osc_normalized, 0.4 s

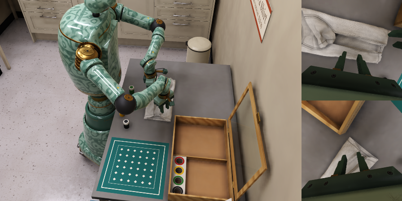R 442 -200 77, 6 7 -100, -66 -74 -10, 31. L 368 -77 92, 16 -1 -99, -4 -100 1, 33. Base. Camera 498 -1273 1261, -9 69 -72, 99 11 -1

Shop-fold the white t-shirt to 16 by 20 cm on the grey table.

[0.060, -0.009, -0.004, -0.036, 0.002, 0.443, 0.40, -0.075, -0.255, -0.028, -0.003, -0.059, -0.091, 0.32, 0.000, 0.000, 0.000]
